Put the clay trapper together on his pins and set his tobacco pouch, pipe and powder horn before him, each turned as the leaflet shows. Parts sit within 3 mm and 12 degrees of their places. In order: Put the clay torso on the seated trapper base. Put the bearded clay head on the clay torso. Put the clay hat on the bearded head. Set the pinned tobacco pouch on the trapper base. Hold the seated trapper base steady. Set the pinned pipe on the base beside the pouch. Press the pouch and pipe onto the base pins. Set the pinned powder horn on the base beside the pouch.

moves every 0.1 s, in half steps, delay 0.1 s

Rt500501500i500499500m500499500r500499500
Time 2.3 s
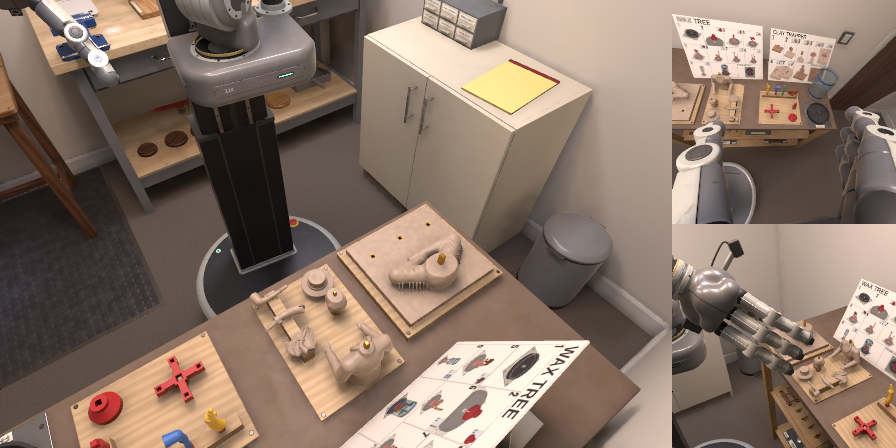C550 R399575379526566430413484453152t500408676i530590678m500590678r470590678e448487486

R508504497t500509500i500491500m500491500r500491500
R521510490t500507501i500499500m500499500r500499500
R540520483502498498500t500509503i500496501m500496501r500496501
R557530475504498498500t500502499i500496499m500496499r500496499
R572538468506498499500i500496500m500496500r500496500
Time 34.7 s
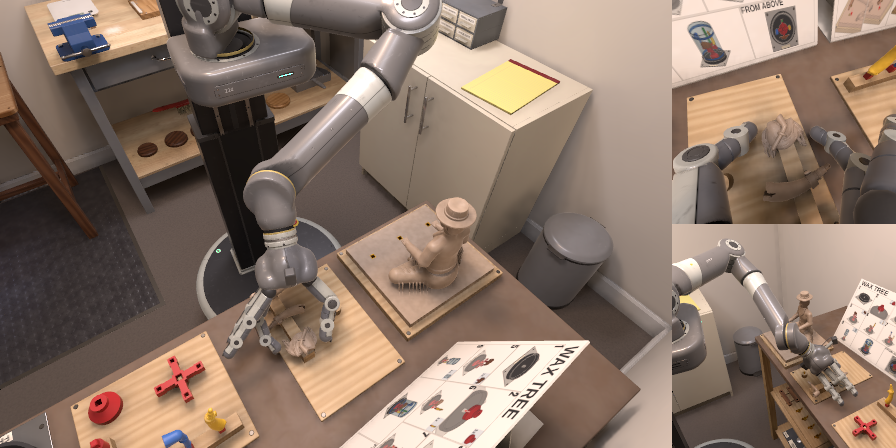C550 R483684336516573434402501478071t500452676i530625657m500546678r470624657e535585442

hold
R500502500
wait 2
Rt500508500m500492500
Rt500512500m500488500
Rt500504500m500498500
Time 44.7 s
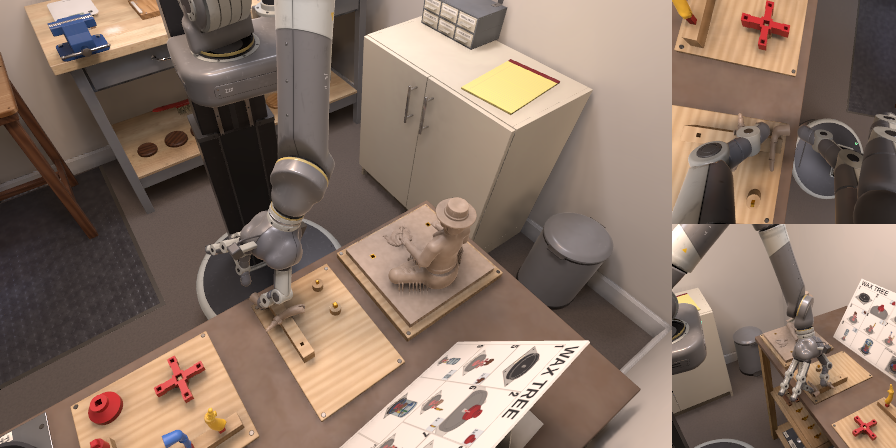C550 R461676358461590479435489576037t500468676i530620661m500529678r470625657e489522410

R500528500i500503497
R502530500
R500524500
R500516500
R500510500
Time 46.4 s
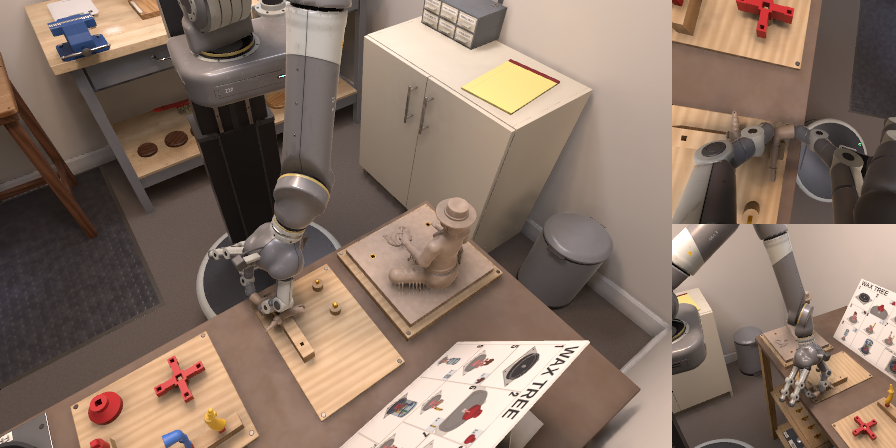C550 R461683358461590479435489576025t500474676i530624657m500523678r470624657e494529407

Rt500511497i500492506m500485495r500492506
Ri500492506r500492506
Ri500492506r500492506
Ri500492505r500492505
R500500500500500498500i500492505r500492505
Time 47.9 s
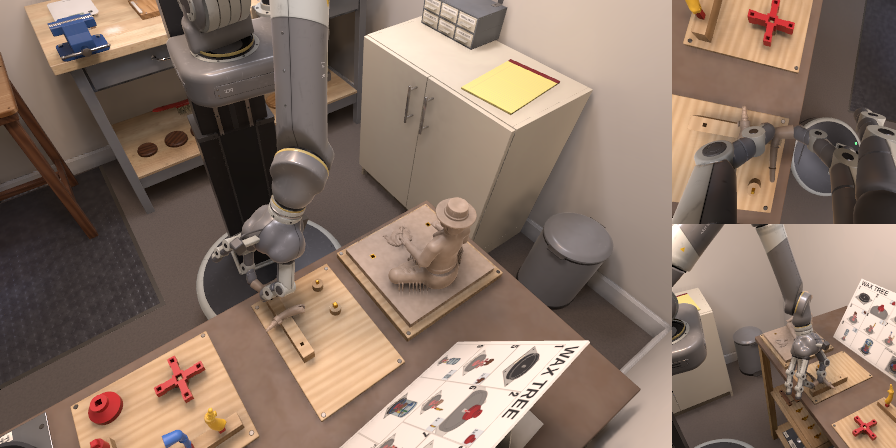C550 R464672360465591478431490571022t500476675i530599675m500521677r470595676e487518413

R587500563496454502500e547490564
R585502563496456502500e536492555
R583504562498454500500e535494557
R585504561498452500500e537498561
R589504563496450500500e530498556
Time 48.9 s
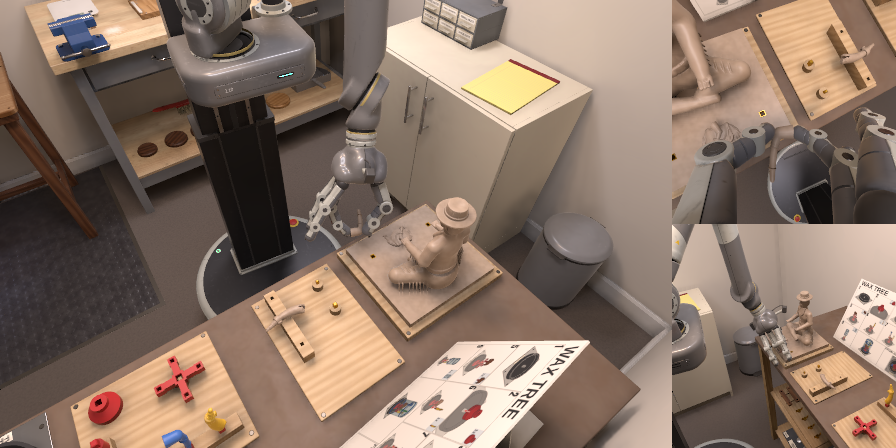C550 R514672395498588453401491488022t500476675i530599675m500521677r470595676e506514444

R591504563496448500500
R593504562498452500500
R593506543498458500500
R590508519498464500500
R572510485500478500500
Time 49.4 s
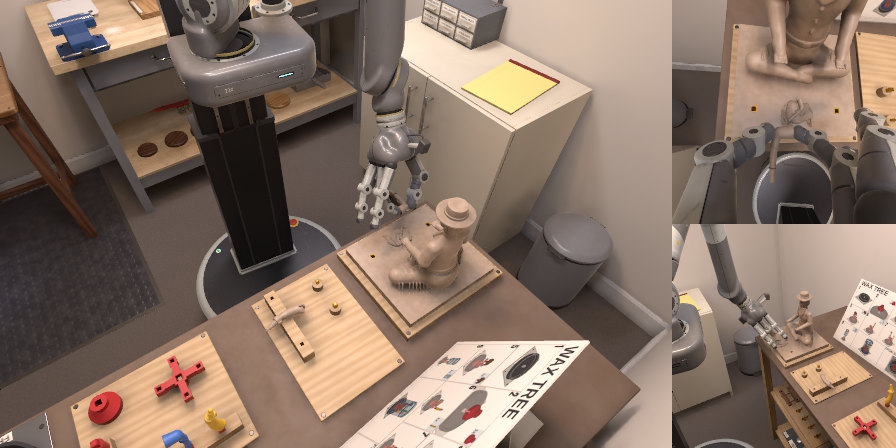C550 R540673411520586454417489445022t500476675i530599675m500521677r470595676e510517452

R552510456500490498500
R534512452
R523512460
R513512477
R507512491
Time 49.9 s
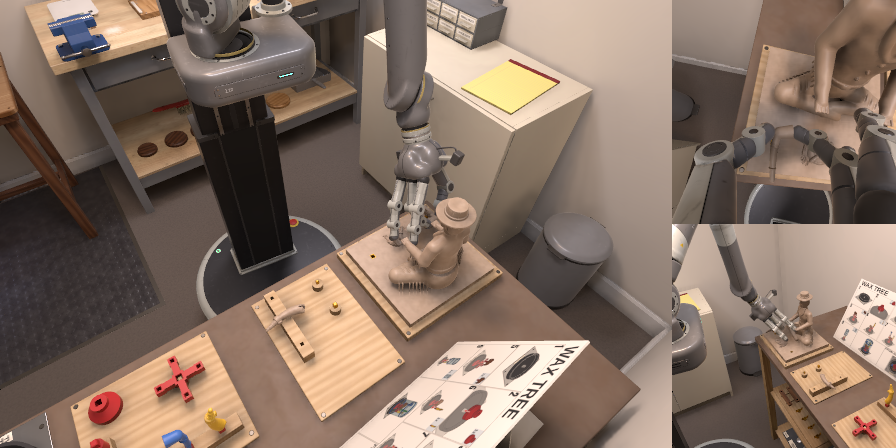C550 R554677403525586456424489436022t500476675i530599675m500521677r470595676e514522448

R500508496
hold
R500500500
hold
hold
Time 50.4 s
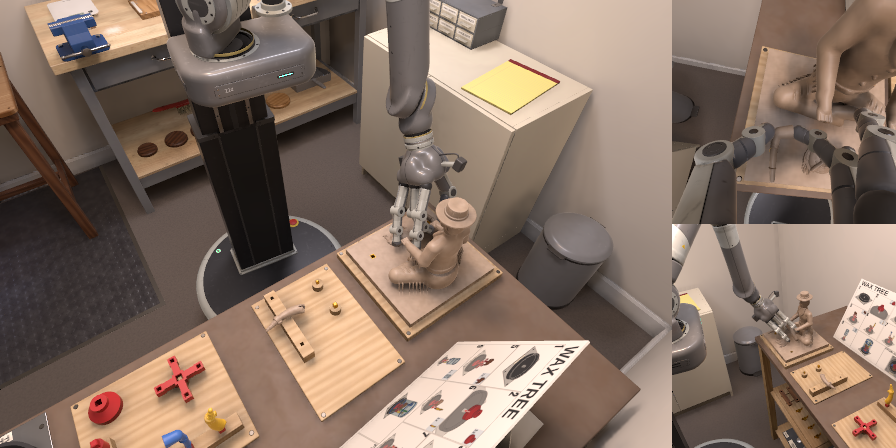C550 R555679402525586456424489436022t500476675i530599675m500521677r470595676e515524446

R500502500
R500506500
R500506500
R500506500
R500508500
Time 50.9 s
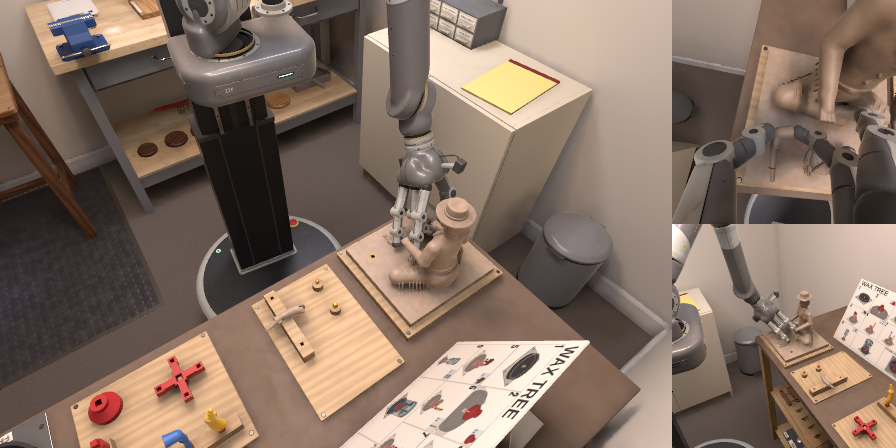C550 R555680402525586456424489436022t500476675i530599675m500521677r470595676e516525445

R500508500
R500506500
R500506500
hold
hold
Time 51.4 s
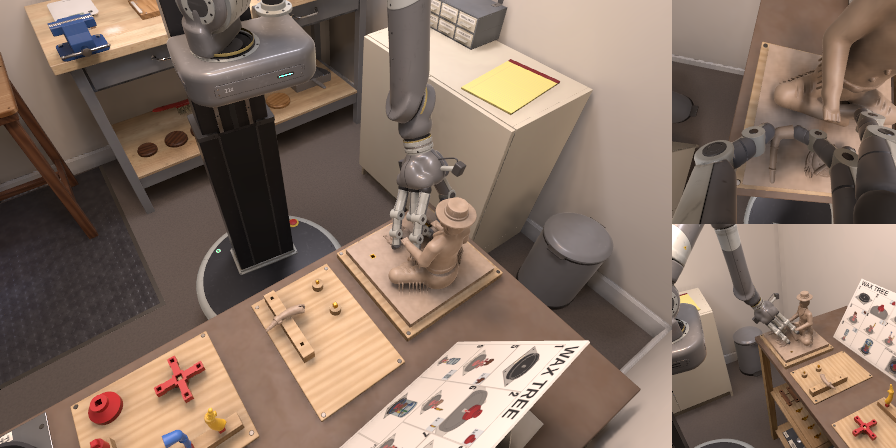C550 R555682402525586456424489436022t500476675i530599675m500521677r470595676e517526445

Rt500493500m500503500
Rt500494499m500503499
Rt500495499m500503499
Rt500494499m500503499
Rt500493500m500505500
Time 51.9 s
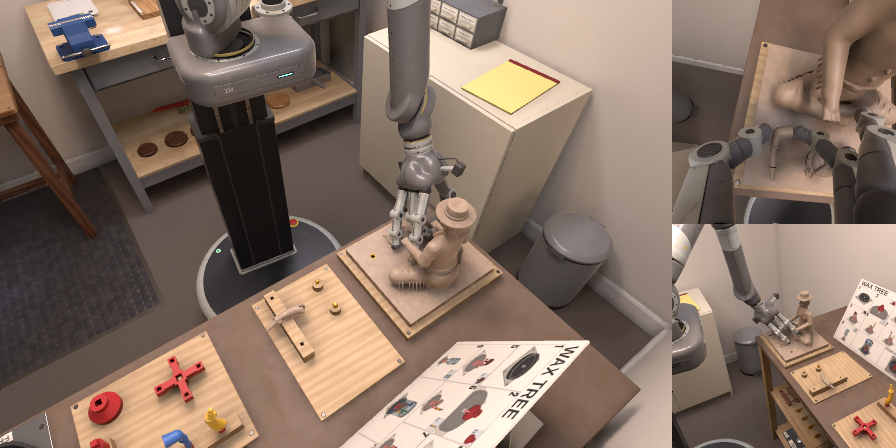C550 R555682402525586456424489436028t500472674i530599675m500524676r470595676e517526444

Rt500491501m500506501
Rt500489502m500506501
Rt500489503m500505501
Rt500492502
Rt500495502
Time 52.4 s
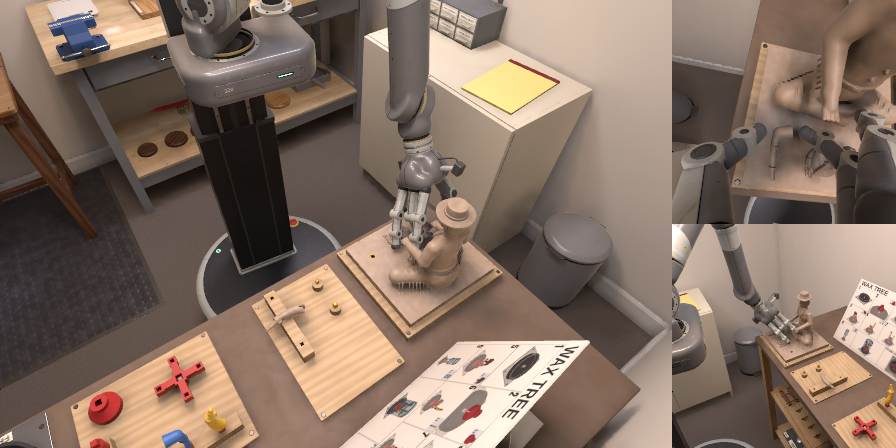C550 R555681402525586456424489436044t500464675i530599675m500531677r470595676e517526444

Rt500498502
Rt500501502
Rt500504501
R498494504t500505500
R495482509498504500500t500506499
R494478515497508496500t500502499
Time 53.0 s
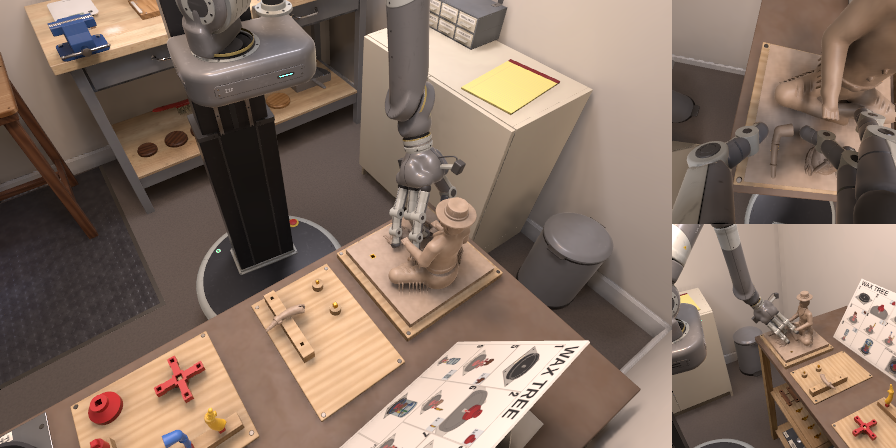C550 R555680403525586456424490436041t500467676i530599675m500532677r470595676e516525444

R493484521497512492500t500498499
R496492518495514489500t500496500m500501501
R496498516495514489500
R496500514497512492500
R497500510497508492500
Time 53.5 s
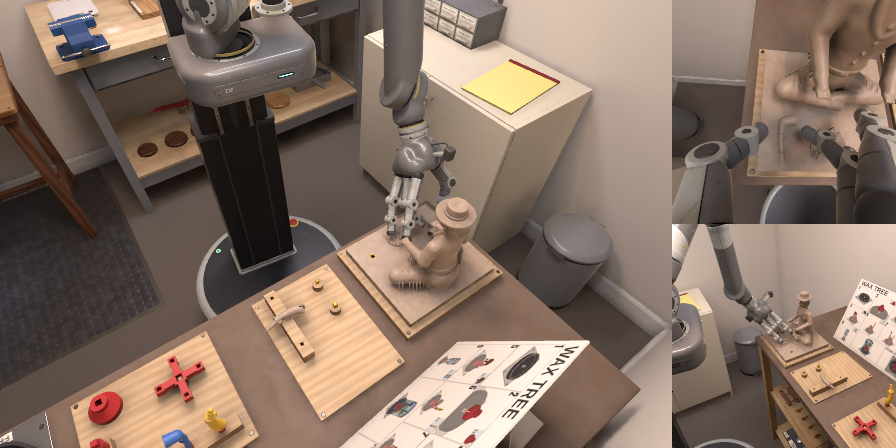C550 R554677407527582450416495446043t500466676i530599675m500533678r470595676e516523449

hold
hold
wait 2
Rt500496501i500501499m500502501r500502499
R500500500500502500500t500485505i500508495m500516504r500510495
Rt500462505i500515491m500534504r500520489
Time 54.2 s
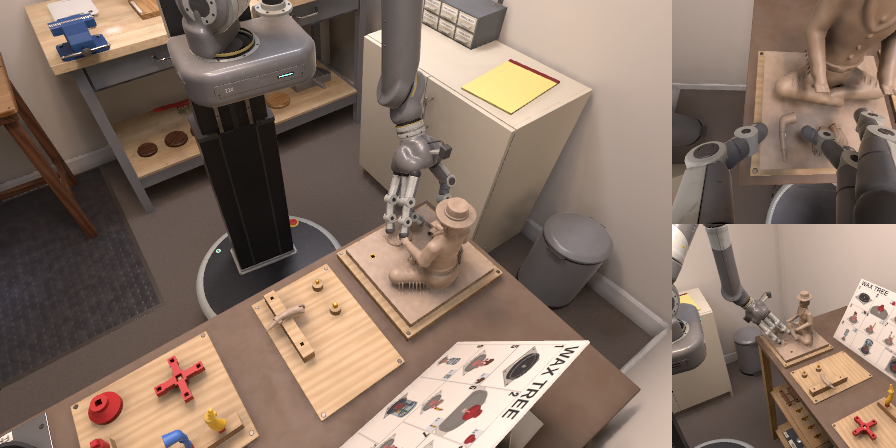C550 R553677408528581448415497448045t500465676i530599675m500533678r470595676e516524449

Rt500451501i500516490m500549500r500520488
Rt500456496i500514490m500537497r500516489
Rm500522496r500512490
Rt500488496i500505495m500511497
Rt500494498i500505496
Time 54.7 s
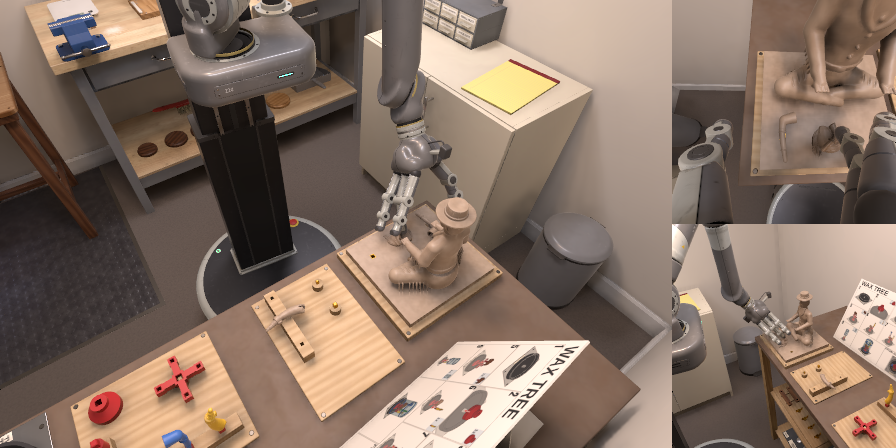C550 R553677408528581448414497449147t500413678i530618663m500584680r470620661e516524450

Rt500495498i500505496
R490498497500502500500t500506499i500506494m500492499
R475496491500506500500t500511500m500489500
R456492485500512500500t500511499m500490499
R436486476500518500500t500509499m500490499
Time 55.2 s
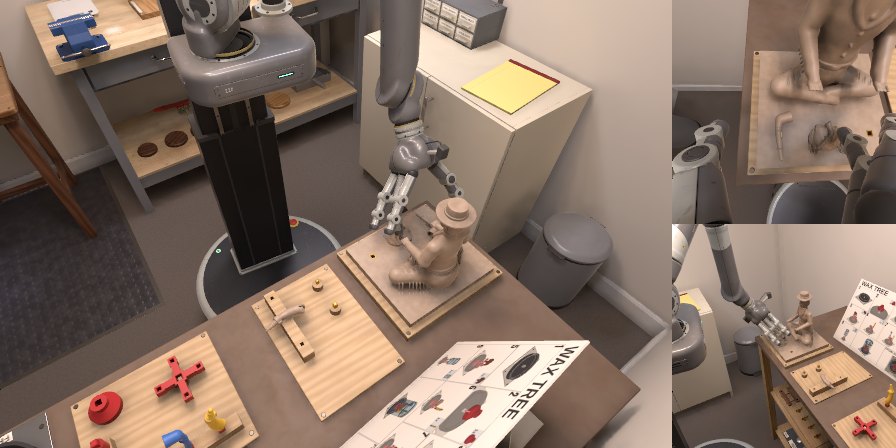C550 R551677407527581447413496451144t500414677i530623658m500582679r470624657e516524449

R415484470500524500500t500508499m500489499
R402482464500528500500t500507500m500488500
R396480459500530500500t500507500m500487500
R395480455500534502500t500507500m500487500
R397484449500538502500t500507500m500488500
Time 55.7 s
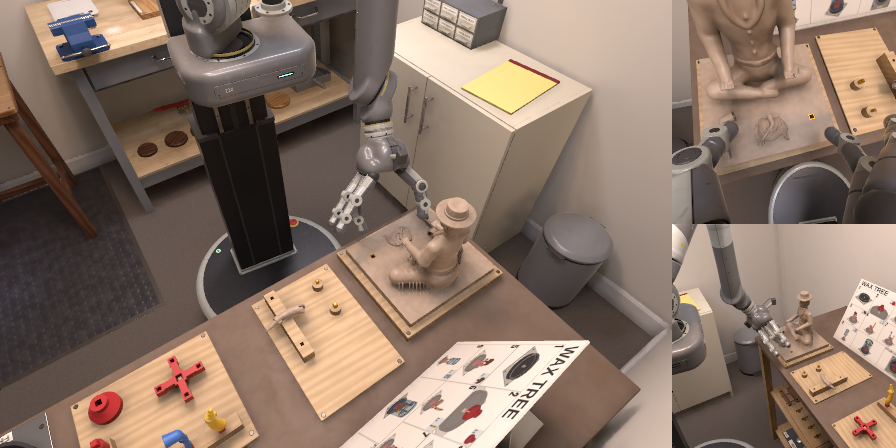C550 R527672399514581443404497472115t500426676i530624657m500565678r470624657e509518444

R402488440500544502500t500508499m500487500
R410492431500550502500t500509499m500488497
R420496426500554502500t500509500m500488493
R432500425500556502500t500510500m500487485
R444502427500554502500t500510500m500488485
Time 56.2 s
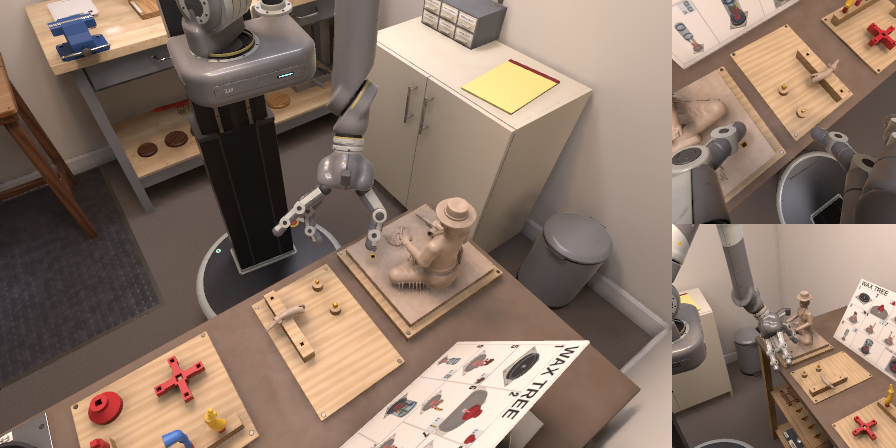C550 R500669381488581443401497516084t500437676i530624657m500545675r470624657e504515437

R451502426500552502500t500510500m500489490
R449504423500554502500t500510498m500490496e485524438
R449510425500552500500t500512491m500494499e473526422
R450516430500548500500t500512487m500495500e471530420
R453520438500542500500t500512485m500496500
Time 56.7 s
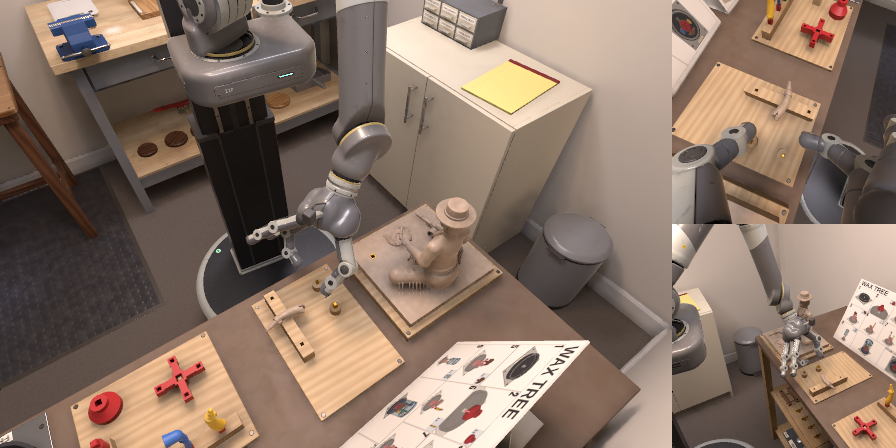C550 R485670361461581456422496563052t500453673i530624657m500528660r470624657e502521423

R461528453500532500500t500511489
R472532466500522500500t500509494
R482526480t500507498m500499500
R493518491500502500500t500505500
R498510498t500504501
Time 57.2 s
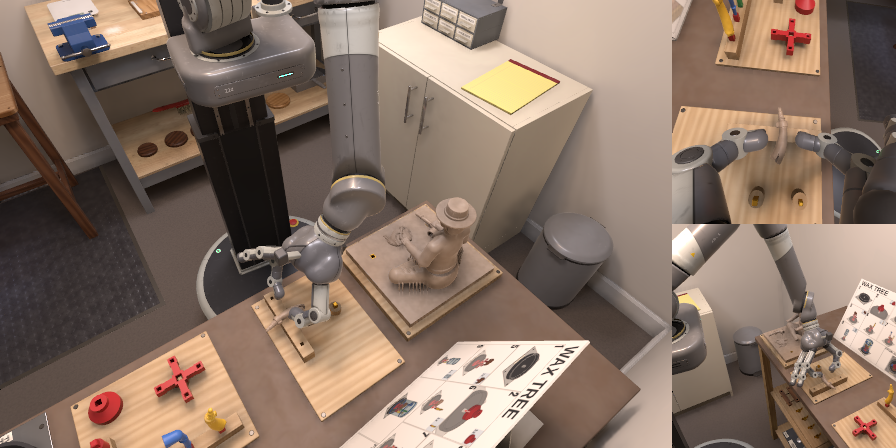C550 R475678349450581469442496581031t500469657i530624657m500524660r470624657e497531408

R500502500498500500500t500504500i500499501m500497499r500499501
Rt500503500i500501500m500499500r500501500
Rt500501499i500499501m500496498r500499501
R498504500t500501500i500500501m500501500r500501500
R498514500
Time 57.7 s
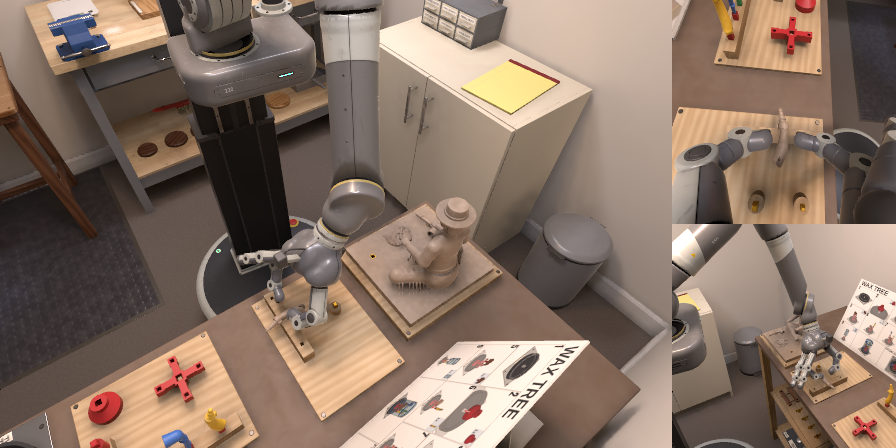C550 R475679349450581468442496581025t500474658i530625657m500522660r470625657e498532408

R500522502
R500528500
R500528500
R500524500
R500514500
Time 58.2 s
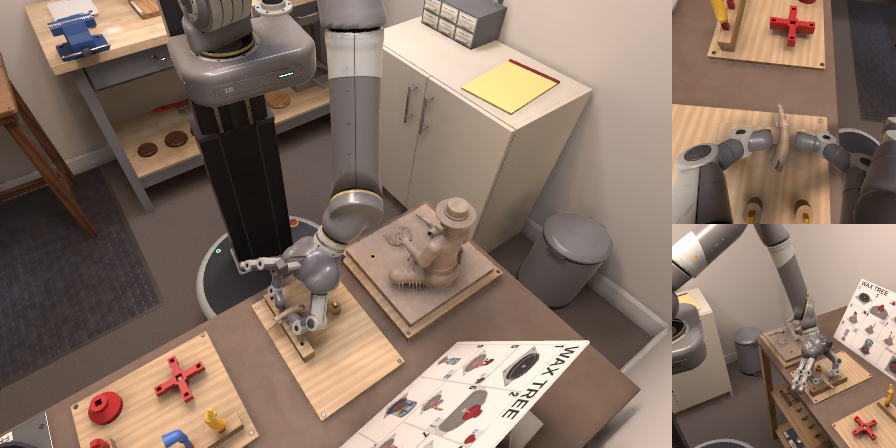C550 R475685349450581468442496581025t500474658i530624657m500523660r470625657e501537406

R500506502
R500504502
Rt500500501
hold
Rt500504501m500496500
hold
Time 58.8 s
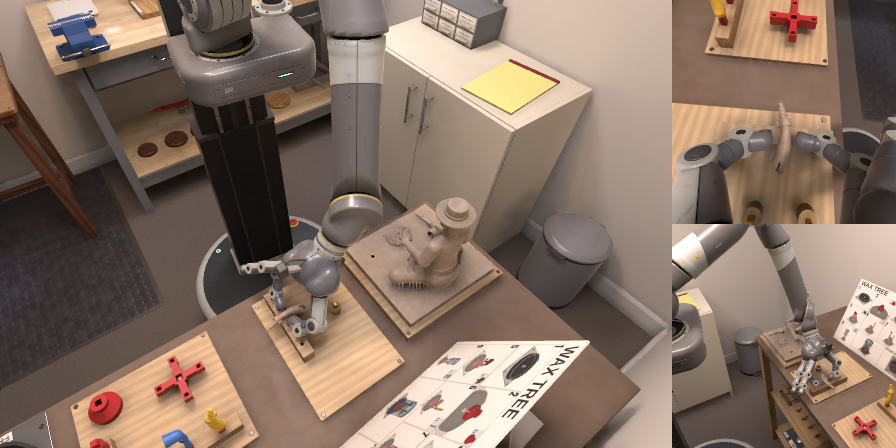C550 R475687348450581468442497581025t500475657i530624657m500523660r470625657e502539406

Rm500495501
Rt500503500m500496500
Rt500503500m500495500
Rm500500499
Rt500503501m500501500
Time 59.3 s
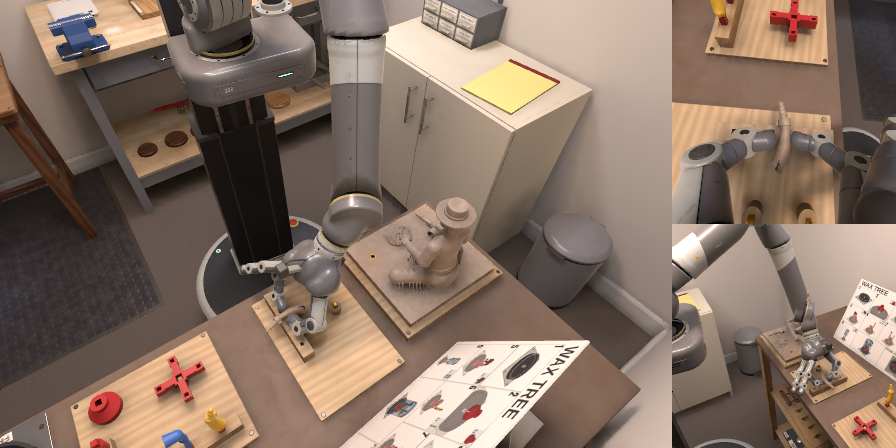C550 R475687348451581468442497581015t500479657i530624657m500517660r470625657e502539406

Rt500501500i500499501m500495498r500499501
Rt500504498i500494505m500488495r500493506
Rt500508496i500493506m500482491
Rt500508495i500492506r500492506
Rt500510495i500492506m500483491r500492506
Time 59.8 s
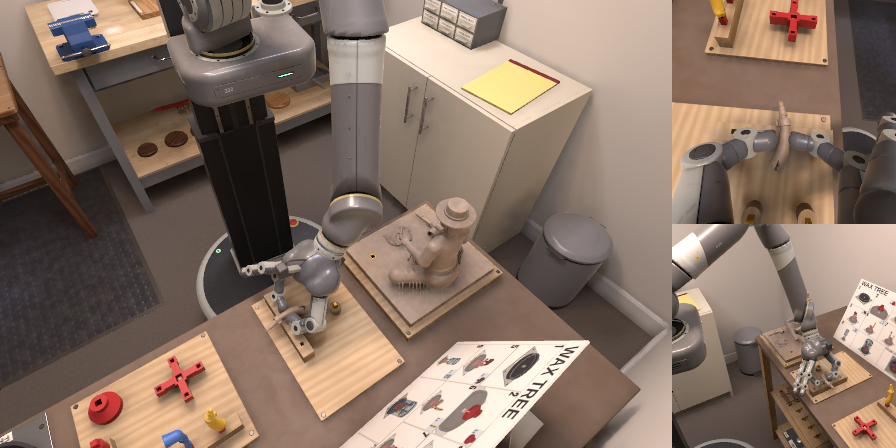C550 R475687349451581468442497581012t500480657i530619662m500516659r470619662e502539406

R500500500i500492506r500492506
R500492500i500492505r500492505
R500482500t500509496i500492505r500492505
R500476500t500506497i500492505m500489494r500492505
R500470502t500504498i500492505m500493496r500492505
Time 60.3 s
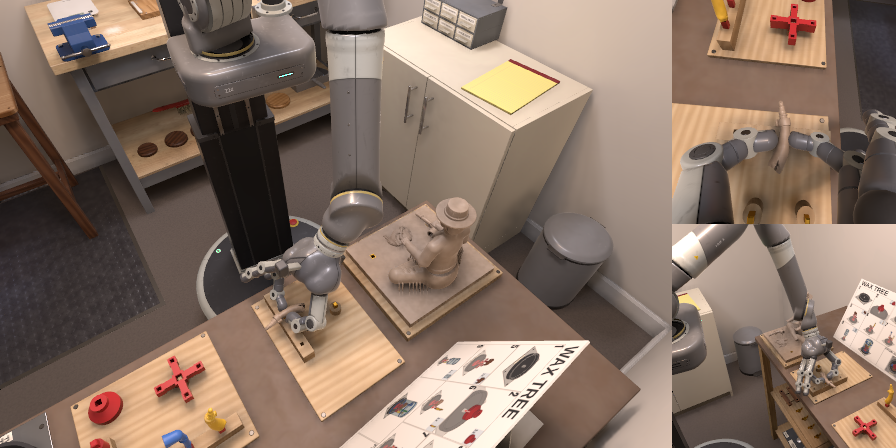C550 R475684349450581468442496581012t500480657i530607670m500515660r470607670e501537407

R502456502i500492505r500492505
R507446509500492500500i500494503r500494503
R521452529500472500500i500497501
R535466544500458500500
R540484549500456500500i500498500m500491496r500498501
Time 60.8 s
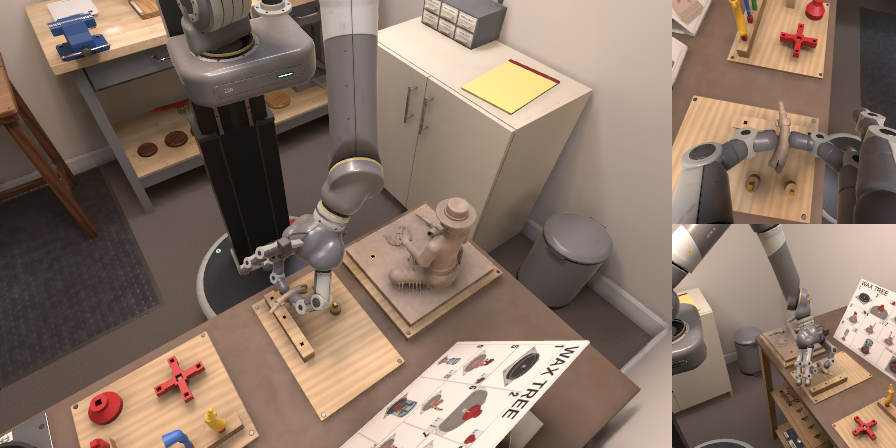C550 R478672353456581461431497572012t500480657i530597675m500515660r470597675e498526414

R537498545500458500500t500506497i500497501m500489495r500497501
R533502542500458500500t500507497m500487494
R529502542500460500500t500508496m500486493e510490531
R529502540500462500500t500510495m500484491e478482495
R533502540500456500500e470482484
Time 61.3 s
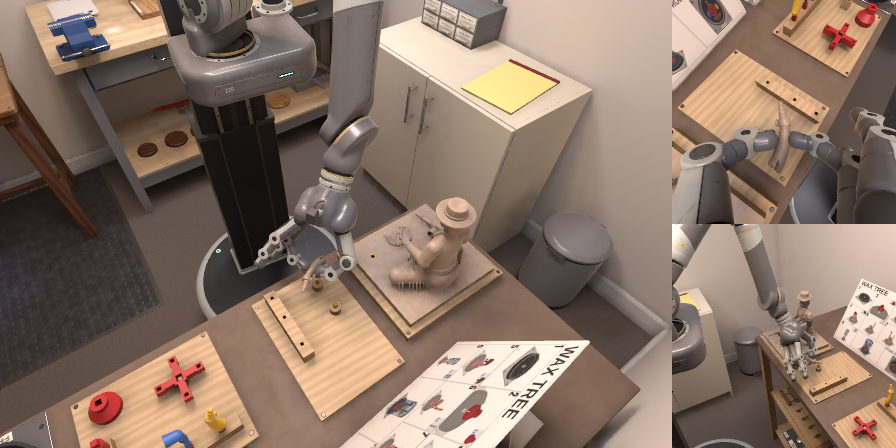C550 R488671365475581447408496539012t500480657i530595676m500515660r470594676e505521429

R539502547500448498500t500511494m500482490
R546502552500444498500
R548502552500444498500
R551506548500444498500
R553510543500444498500
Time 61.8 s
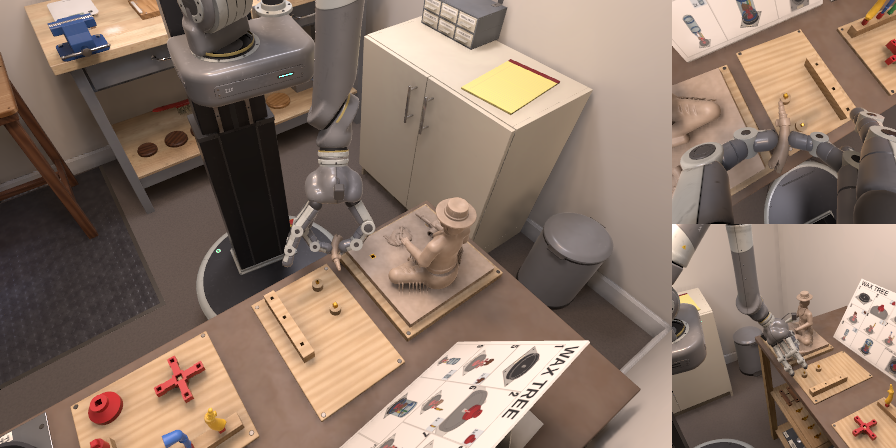C550 R501672378504581442401497489012t500480657i530595676m500515660r470594676e499517426

R554516533500448498500
R554520523500454498500
R547520512500462498500
R540520505500470498500
R528520499500478498500
